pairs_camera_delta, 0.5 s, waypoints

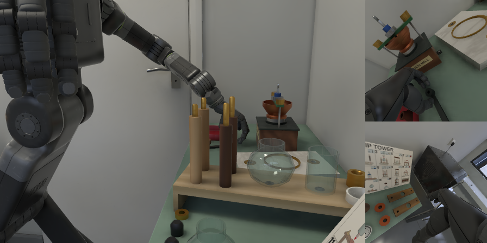R -110 -43 277, 2 96 27, 36 24 -90, 96, tips 15 -12 123, 21 106 124, 4 106 125, -13 107 122, -28 104 102. L 174 63 1082, 2 96 26, -100 2 3, 32, tips 15 -24 124, 24 -71 125, 6 -71 125, -10 -40 66, -21 -39 60. Base. Camera 377, -3 -96 -26

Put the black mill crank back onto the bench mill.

R: position x=+1 y=+0 z=+0 rotation rx=+0.0 ry=+0.0 rz=+0.0 | L: position x=+0 y=+4 z=+1 rotation rx=+0.1 ry=+0.1 rz=+0.0 grip=-12 thumb thumb_x=+1 thumb_y=-5 thumb_z=+0 index index_x=+0 index_y=+10 index_z=+0 middle middle_x=+0 middle_y=+8 middle_z=+0 ring ring_x=+0 ring_y=+0 ring_z=+0 little little_x=+0 little_y=+0 little_z=+0 | base forward=-1 left=+0 turn_left=+0.0
